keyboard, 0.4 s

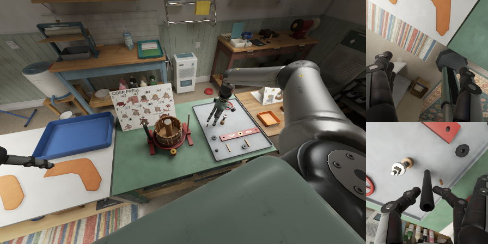R 259 662 577, 0 100 0, -63 0 -77, 23, tips 0 -22 145, 23 98 133, 0 19 147, -23 98 133. L -477 376 81, -16 98 -13, 77 21 60, 126, tips 0 76 145, 23 -74 147, 0 -74 147, -23 -74 147. Base. Head -24 52. Camera 1593, 1 79 61, 100 -1 0

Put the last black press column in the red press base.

R> x21 thumb 0 3 -2 middle 0 -7 -3
